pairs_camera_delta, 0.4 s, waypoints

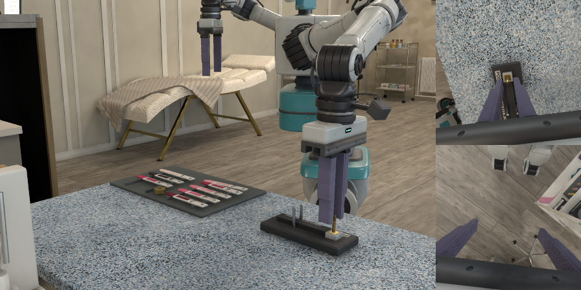R -19 -248 1680, 1 97 23, -26 23 -94, 128. L 198 119 884, 1 97 24, -71 18 -69, 23. Camera 387, -1 -97 -23

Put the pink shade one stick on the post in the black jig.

R: position x=+0 y=+0 z=+0 | L: position x=-34 y=-37 z=+38
